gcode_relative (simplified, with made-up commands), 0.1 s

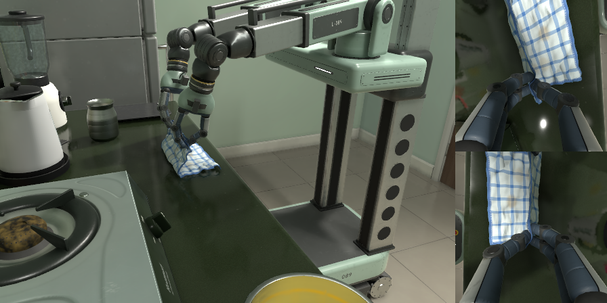R 652 147 87, 23 34 -91, 95 12 28, 0, tips 0 -7 147, 12 4 148, -12 4 148. L 649 296 86, 24 -17 -96, -91 30 -29, 0, tips 0 7 147, 12 -4 148, -12 -5 148. Camera 861 1181 462, -32 -86 -41, -94 35 0

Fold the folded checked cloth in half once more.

T1 G91 G1 X-4.6 Y-1.5 Z-4.9 A-0.3 B-2.7 C1.5 S0.0
T2 G91 G1 X-5.9 Y-1.7 Z-4.5 A0.5 B-2.3 C0.2 S0.0
